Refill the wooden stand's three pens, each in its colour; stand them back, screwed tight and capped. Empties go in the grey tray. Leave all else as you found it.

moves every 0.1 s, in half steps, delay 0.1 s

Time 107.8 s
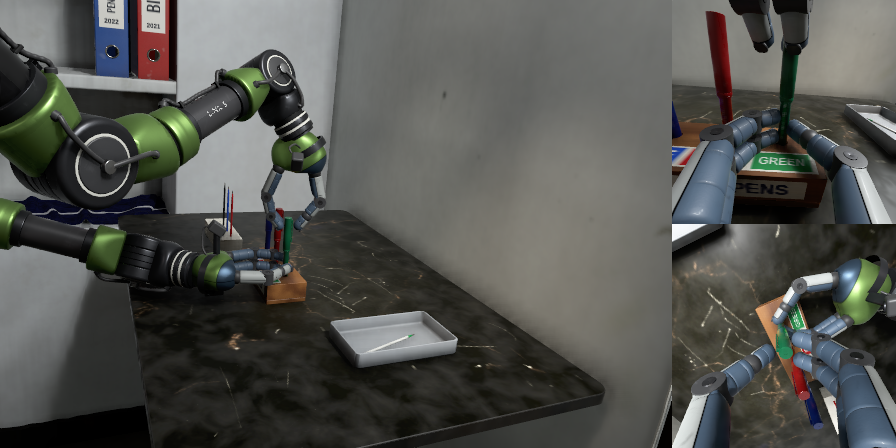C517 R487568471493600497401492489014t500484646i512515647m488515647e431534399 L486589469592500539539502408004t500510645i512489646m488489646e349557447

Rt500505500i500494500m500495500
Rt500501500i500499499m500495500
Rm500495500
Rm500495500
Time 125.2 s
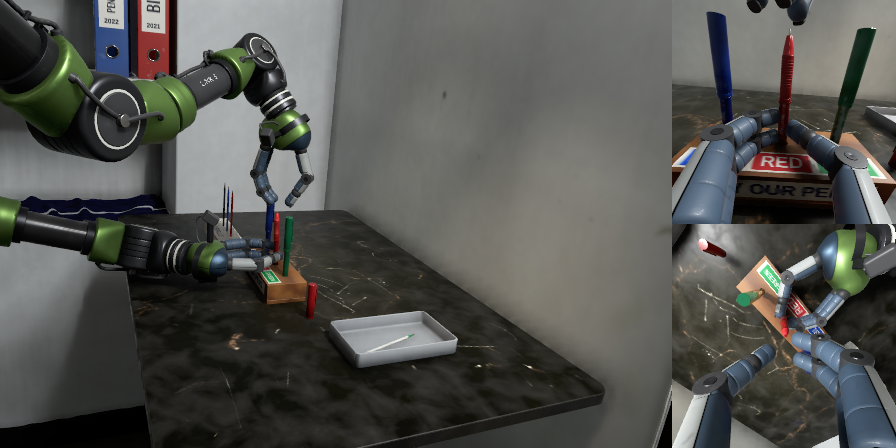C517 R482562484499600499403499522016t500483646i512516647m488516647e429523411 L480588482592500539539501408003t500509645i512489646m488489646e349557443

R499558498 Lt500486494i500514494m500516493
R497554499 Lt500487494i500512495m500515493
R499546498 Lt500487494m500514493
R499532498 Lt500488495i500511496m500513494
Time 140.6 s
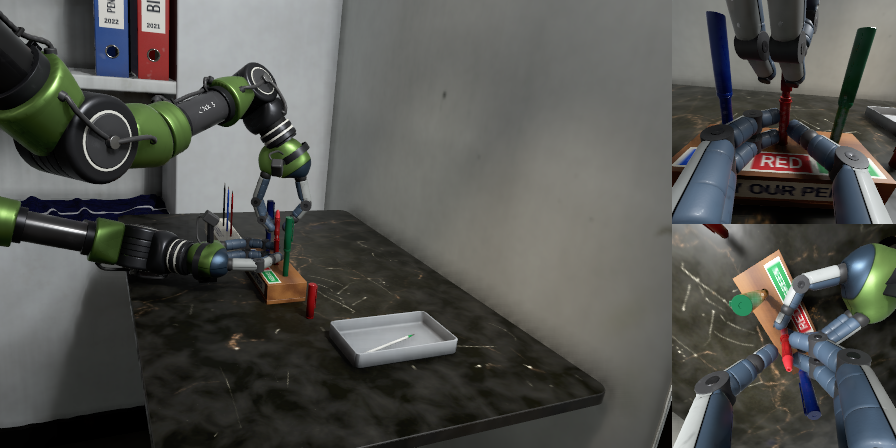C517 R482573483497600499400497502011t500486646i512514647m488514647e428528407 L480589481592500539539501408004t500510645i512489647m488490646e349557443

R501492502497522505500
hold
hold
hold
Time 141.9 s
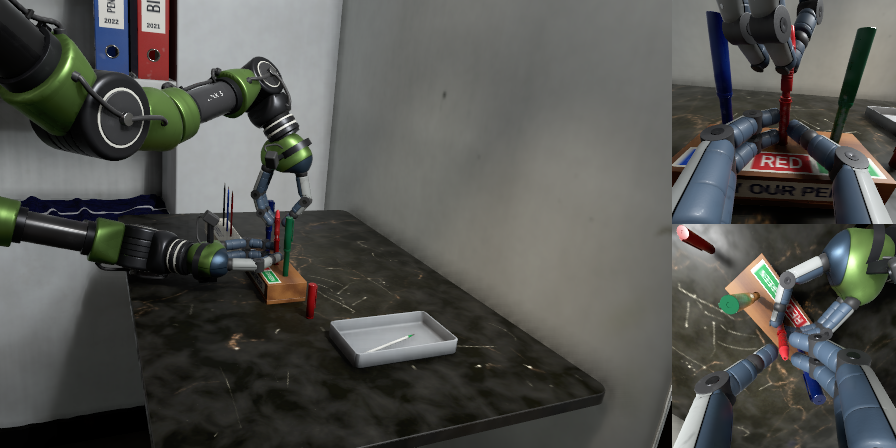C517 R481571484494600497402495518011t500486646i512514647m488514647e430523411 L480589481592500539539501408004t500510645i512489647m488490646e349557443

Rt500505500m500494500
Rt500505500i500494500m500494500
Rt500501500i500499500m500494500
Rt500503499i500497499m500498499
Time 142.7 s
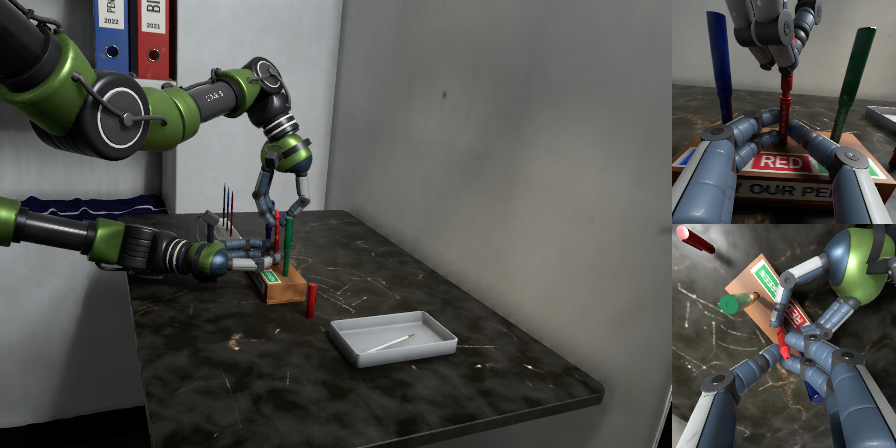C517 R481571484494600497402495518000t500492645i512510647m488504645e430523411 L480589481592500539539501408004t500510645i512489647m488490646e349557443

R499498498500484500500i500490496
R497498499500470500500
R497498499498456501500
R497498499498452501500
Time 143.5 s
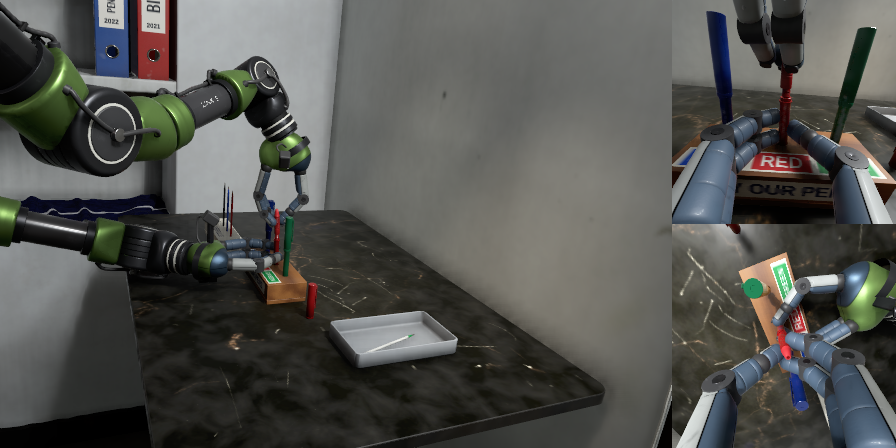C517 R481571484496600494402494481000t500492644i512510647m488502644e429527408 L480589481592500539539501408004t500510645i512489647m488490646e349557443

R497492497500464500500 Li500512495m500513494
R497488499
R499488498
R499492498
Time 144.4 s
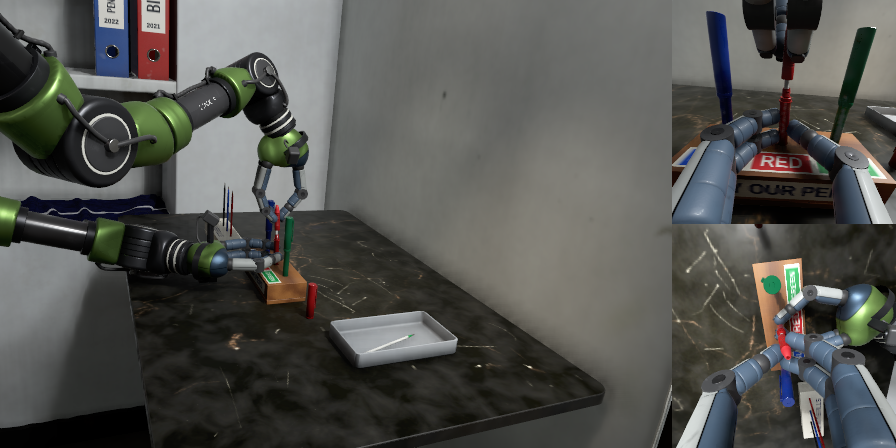C517 R481569484497600493407494464000t500492645i512510647m488502644e428530405 L480589481592500539539501408004t500510645i512489646m488490646e349557443

R500450500503534501500t500502499m500501500
R500442500503542501500t500502499i500494497m500501501
R499446498502540499500i500494498m500501501
R499462498500530500500i500495498m500501501
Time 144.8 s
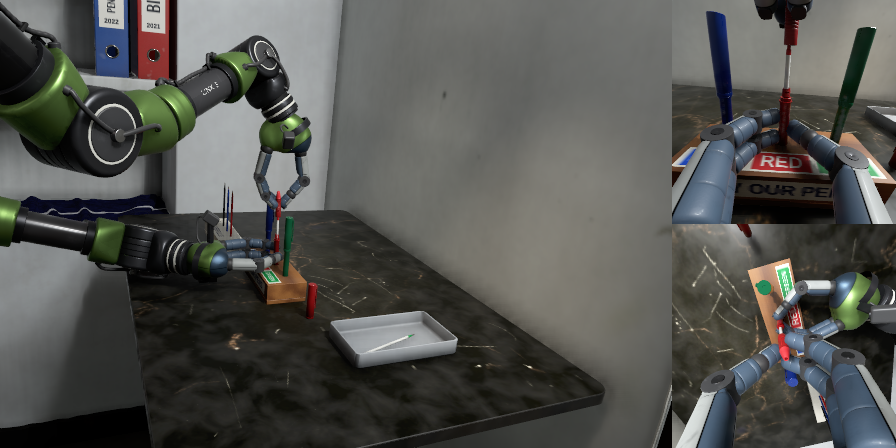C517 R481561484495600495402494482000t500490645i512509647m488504645e429526409 L480589481592500539539501408004t500510645i512489646m488490646e349557443

Rm500501500
Rt500502499
hold
hold
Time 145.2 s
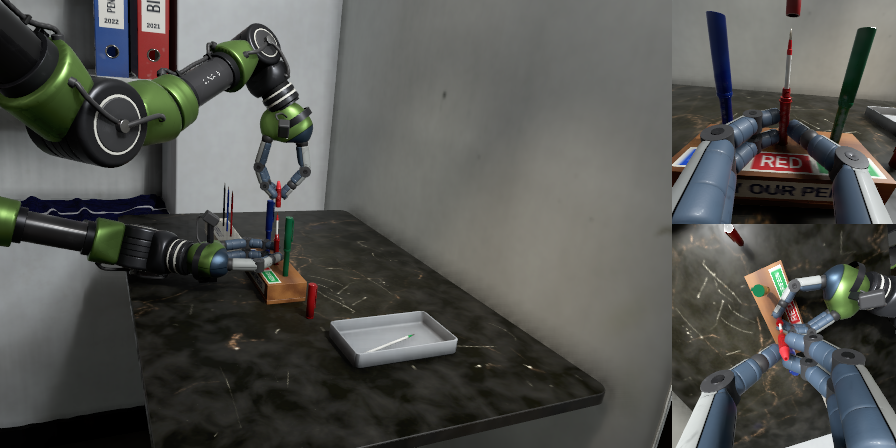C517 R481558484495600495401494490000t500490645i512510647m488505645e430525410 L480589481592500539539501408004t500510645i512489646m488490646e349557443

L497500499t500487495i500510496m500511496
Rt500503499 L497494499t500491496i500507497m500508497
Ri500494498 Lt500497499i500502499m500503499
Lt500501500i500499500m500499500
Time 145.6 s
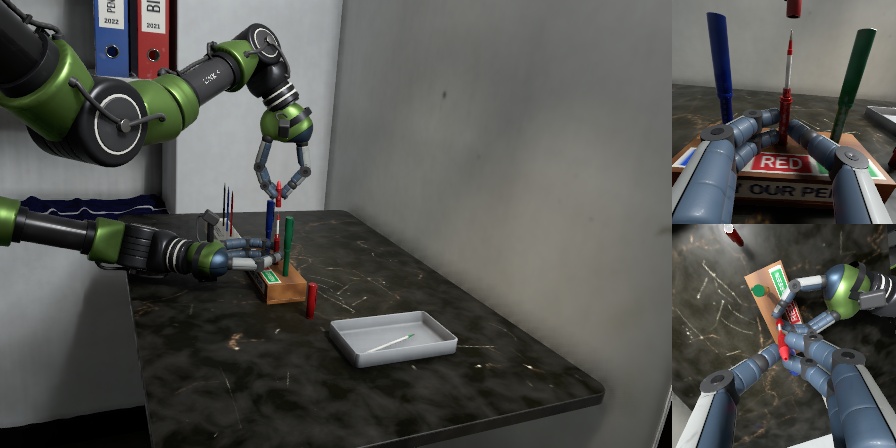C517 R481559484495600495401494490000t500490645i512509647m488505645e430525410 L480588482592500539539501408005t500511645i512488647m488489646e348557443

Lt500502500i500498500m500498500
Lt500503500i500497500m500497500
Lt500504500i500496500m500496500
hold
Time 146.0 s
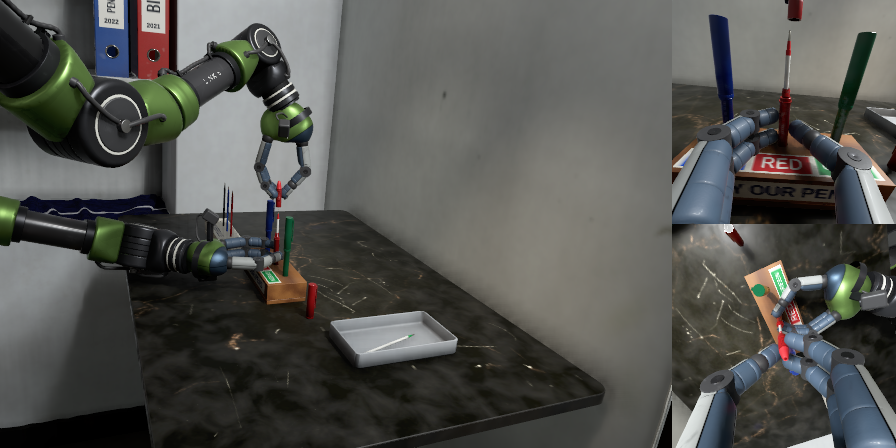C517 R481558484495600495401494490000t500490645i512509647m488505645e430525410 L480588482592500539539500408010t500514645i512486647m488487646e348557443

L499498498
hold
hold
R500498494 L496496495t500499500i500501500m500501500
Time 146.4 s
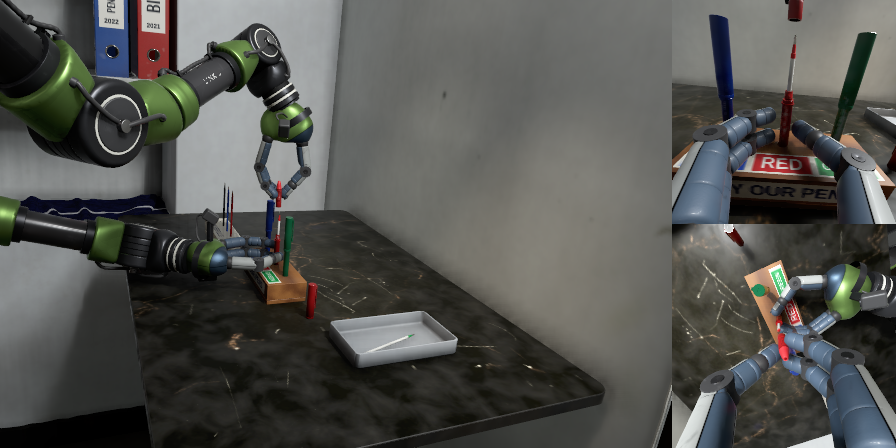C517 R481558484495600495401494490000t500490645i512509647m488505645e430525410 L480588482592500539539500408015t500516645i512483647m488484646e348557443

R506494471502500499500 L480488490504492505500
R515488443 L461478483508482512500t500500499
R525480406503500497500 L454460479512474517500t500501500m500499500
R533474378 L458446480511474515500m500499500
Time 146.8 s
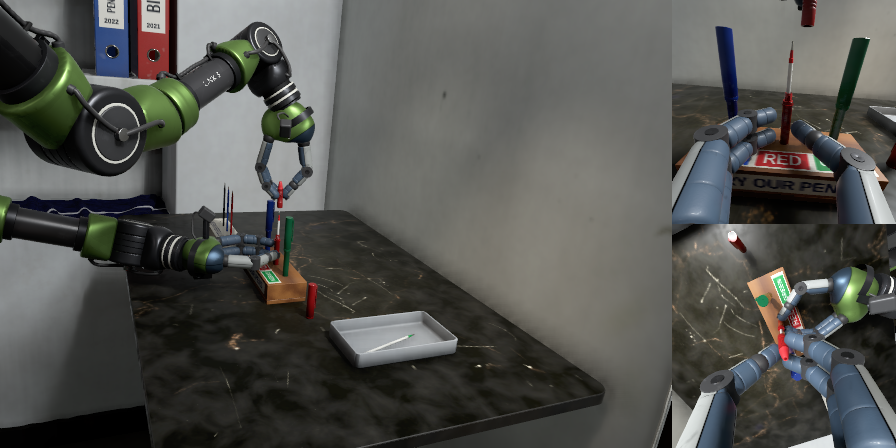C517 R482558480495600496401495489000t500490645i512509647m488505645e430527408 L477587481590502543543503410014t500516645i512484647m488485646e345556442

R536470363 L483438493504490505500
R540470355501500497500 L510442505495510491500
R540470355 L533454517491522486500
R541472353501500497500 L541464518491524484500
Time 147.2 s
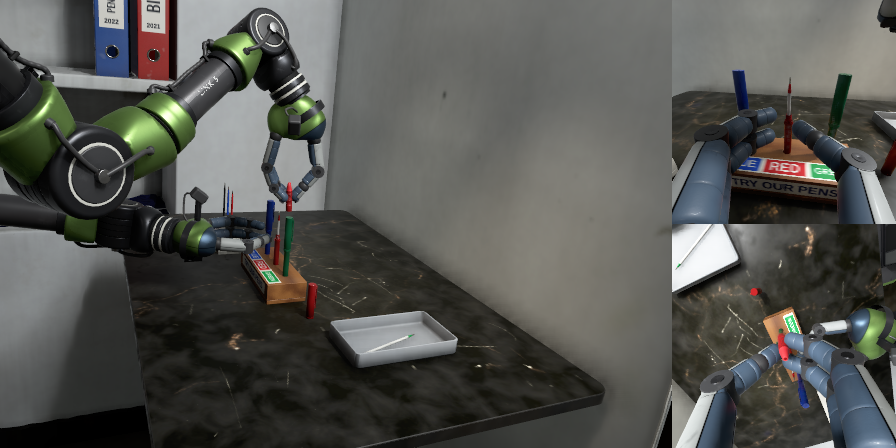C517 R487553459497600497401497489000t500490645i512509647m488505645e430536396 L475578480588504547547506412015t500517645i512484647m488484646e337554441

R540470353501500497500 L531476513494518489500
R539470351
R539468351501500497500
R539468351501500497500
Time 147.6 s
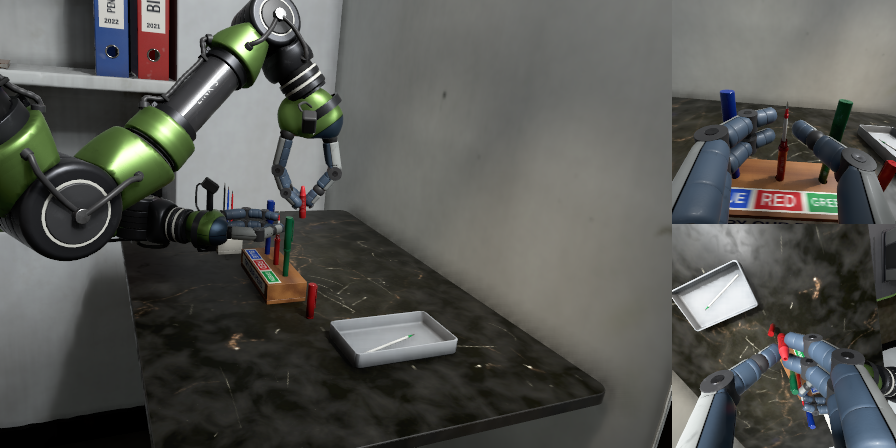C517 R494549437498600498401498489000t500490645i512509647m488505645e431543384 L480574482592500538538500408015t500517645i512484647m488484646e344556441

R540470353501500497500
R538472360
R533474378501500497500
R526480402 L500498500
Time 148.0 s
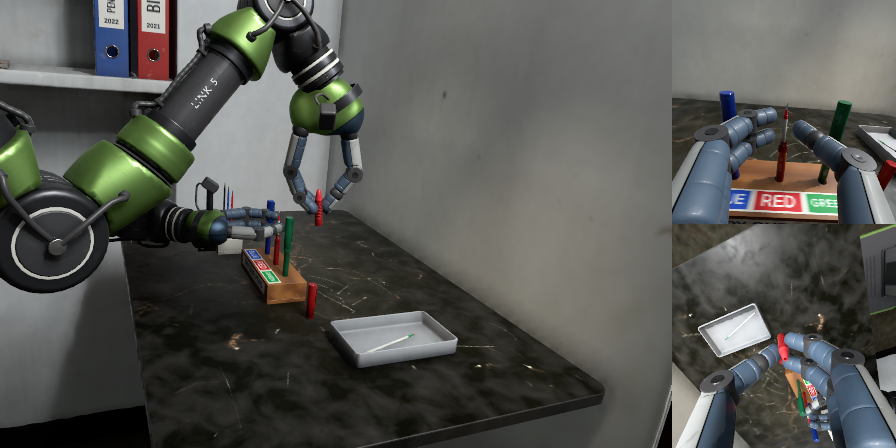C517 R499544414499600500401499489000t500490645i512509647m488505645e433547374 L480574481592500538538500408015t500517645i512484647m488484646e345556441

R516486436
hold
hold
hold
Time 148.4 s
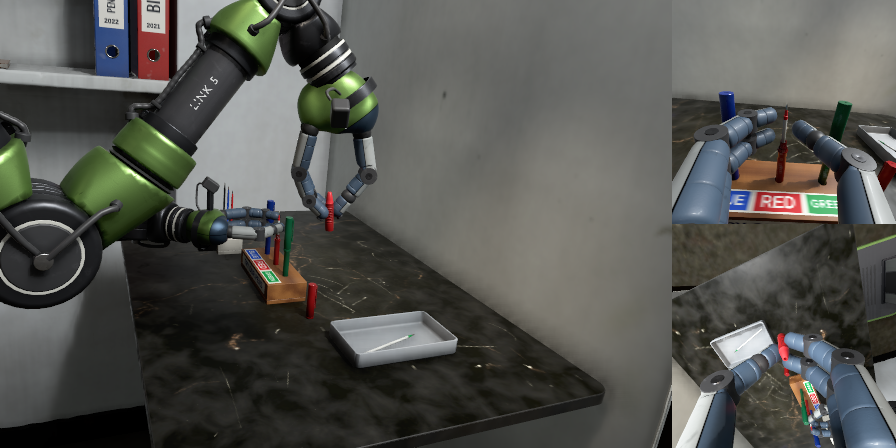C517 R502542404500600500401500489000t500490645i512509647m488505645e434548369 L480574482592500538538500408015t500517645i512484647m488484646e345556441

hold
L501500497
L503500497497498499500t500496500i500505500m500503500
Lt500495500m500504500
Lt500495500i500505500m500504500
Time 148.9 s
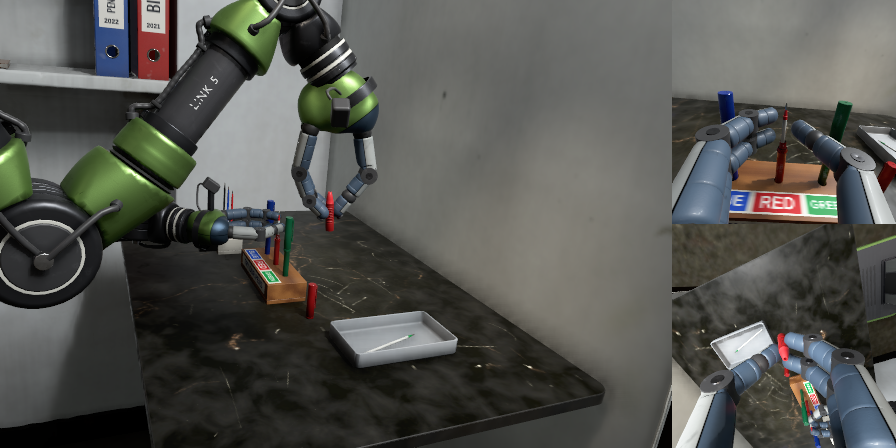C517 R502542404500600500401500489000t500490645i512509647m488505645e434548369 L480574481592500539539500408012t500515645i512486647m488485646e345556441

Lm500504500
R497498499 Li500502499m500501500
Lt500499500i500501500m500502500
Lt500498500i500502500m500501500
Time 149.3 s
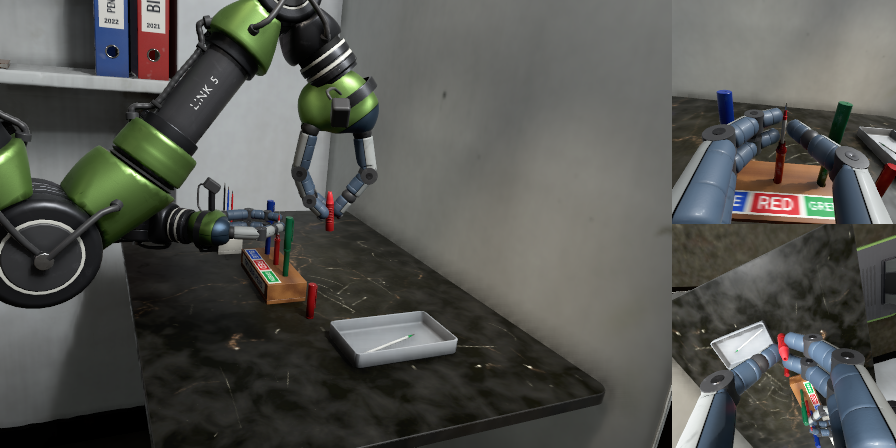C517 R502542404500600500401500489000t500490645i512509647m488505645e434548369 L480574481592500539539499408004t500511645i512490646m488489646e345556442

Lt500499500i500500501
Lt500496500i500504500m500503500
Lt500495500i500505499m500504500
Lt500499500i500502499m500505500
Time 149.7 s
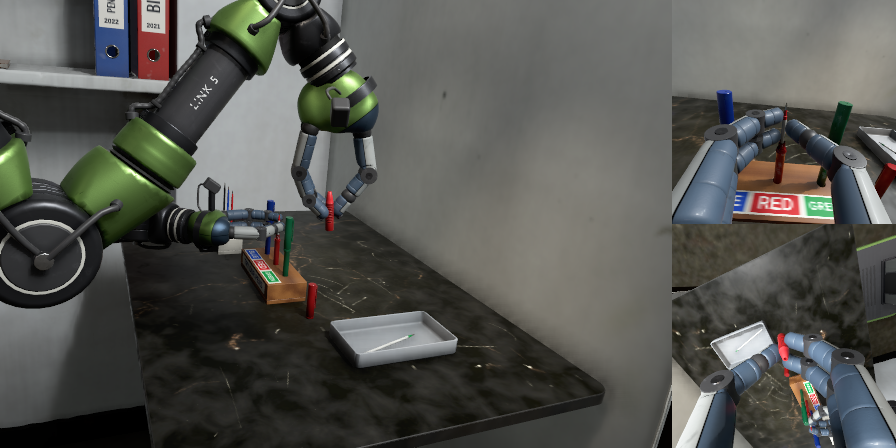C517 R502542404500600500401500489000t500490645i512509647m488505645e434548369 L480574481592500539539499408001t500509646i512491647m488490647e345556442

Lt500498499i500503499m500501500
Lm500500499
L499492498
L499486498i500502499
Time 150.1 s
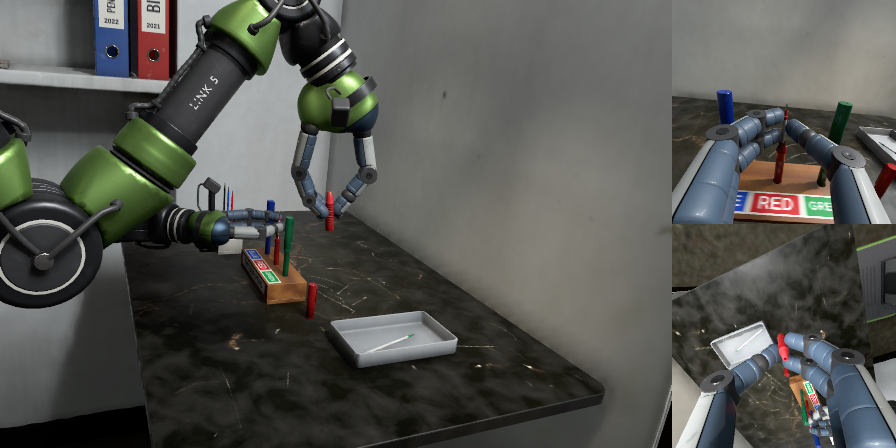C517 R502542404500600500401500489000t500490645i512509647m488505645e434548369 L480574481592500539539499408001t500510646i512492647m488491647e345556442

L499478498
L497476499
L498480501
hold
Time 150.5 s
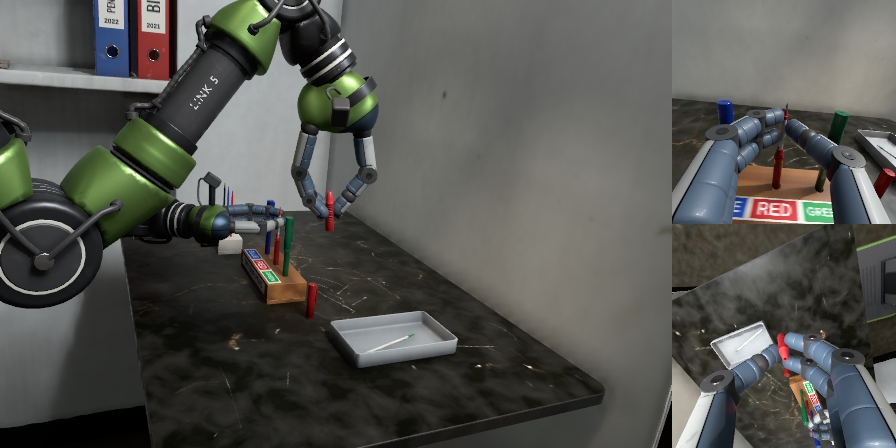C517 R502542404500600500401500489000t500490645i512509647m488505645e434548369 L480572481592500539539499408001t500509646i512492647m488490646e344556441

hold
hold
hold
L499472498
L499442498
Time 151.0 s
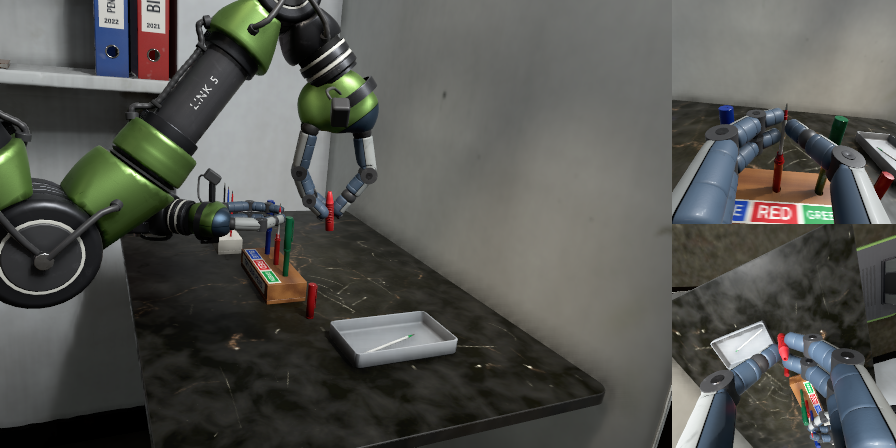C517 R502542404500600500401500489000t500490645i512509647m488505645e434548369 L480571482592500539539499408001t500509646i512492647m488490646e344556441

L499410498
L503396497499502503500
L524412488491504511500
L548442480483504524500
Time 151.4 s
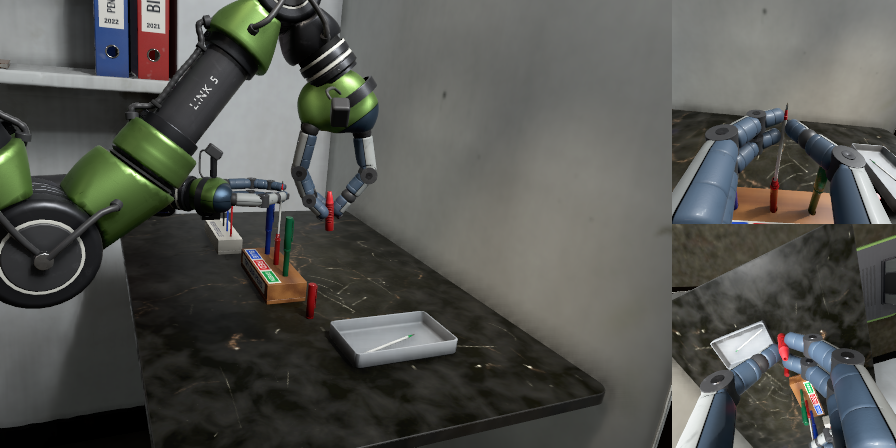C517 R502542404500600500401500489000t500490645i512509647m488505645e434548369 L481558481592501539539499408001t500509646i512492647m488490647e343555441

L581484472470506539500
L606516464459508551500
L621538458452510559500
L625550450449510564500
